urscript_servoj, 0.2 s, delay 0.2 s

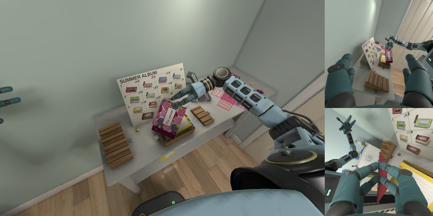R joints 23 62 -20 97 132 -79 72, 448 -208 217, -1 94 -35, 51 -30 -80, 0, tips 19 -5 130, 19 8 130, -19 8 131, -19 -7 131. L joints 28 46 15 90 -57 96 -128, 473 302 364, 22 -97 -15, -93 -25 26, 112, tips 19 66 131, 19 -66 131, -19 -66 131, -19 66 131. Torso joints 692. Base. Head -20 49. Camera 127 -27 590, 62 -23 -75, -34 -94 0
servoj([0.4017, 1.0735, -0.3488, 1.6935, 2.2993, -1.3727, 1.2637]) # right
rq_move(255) # right
set_thumb([0.019, -0.005, 0.130]) # right
set_index([0.019, 0.008, 0.130]) # right
set_middle([-0.019, 0.008, 0.131]) # right
set_ring([-0.019, -0.007, 0.131]) # right
servoj([0.4813, 0.8046, 0.2622, 1.5626, -1.0017, 1.6726, -2.2326]) # left
rq_move(0) # left
set_thumb([0.019, 0.066, 0.131]) # left
set_index([0.019, -0.066, 0.131]) # left
set_middle([-0.019, -0.066, 0.131]) # left
set_ring([-0.019, 0.066, 0.131]) # left
set_torso([0.692])
set_base([0.000, 0.000, 0.0000])
set_head([-0.3500, 0.8496])

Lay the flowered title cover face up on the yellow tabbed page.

servoj([0.0900, 1.0916, -0.2167, 1.6252, 2.5046, -1.2596, 1.2041]) # right
set_thumb([0.019, -0.004, 0.129]) # right
set_index([0.019, 0.005, 0.129]) # right
set_middle([-0.019, 0.004, 0.129]) # right
set_ring([-0.019, -0.002, 0.129]) # right
set_base([0.000, 0.000, 0.0001])
